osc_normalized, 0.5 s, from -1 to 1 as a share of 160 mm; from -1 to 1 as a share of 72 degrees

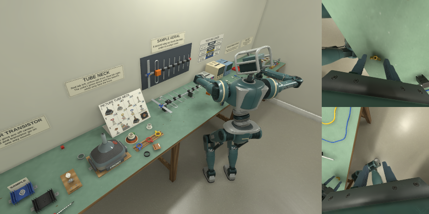R 341 -323 185, 0 0 -100, -37 -93 0, 40. L 336 0 29, 1 0 -100, 100 -4 1, 50. Base. Camera -1095 842 1113, 79 -10 -60, -12 -99 1

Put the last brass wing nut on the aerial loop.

[0.000, 0.000, 0.000, 0.000, 0.000, 0.000, 0.27, 0.004, 0.003, -0.063, 0.001, 0.001, 0.004, 0.10, 0.000, 0.000, 0.000]
